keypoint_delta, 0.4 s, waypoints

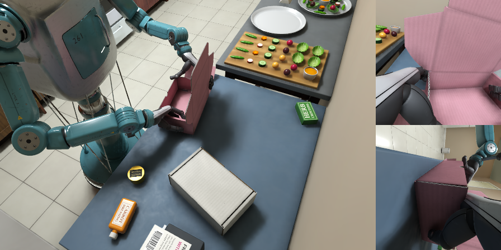R -61 757 597, 75 63 -20, 32 -8 94, 5, tips 16 36 123, 22 55 125, 4 57 124. L -26 736 798, -27 63 -73, -96 -13 24, 96, tips 22 37 106, 20 -129 107, 4 -130 108. Base. Camera 790, -4 78 62, 100 5 0

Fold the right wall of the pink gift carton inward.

R496523497512487508507488499t500510497i499493497m500497499 L500505500501503502501498499t493493505i501504503m500503502 B500500500
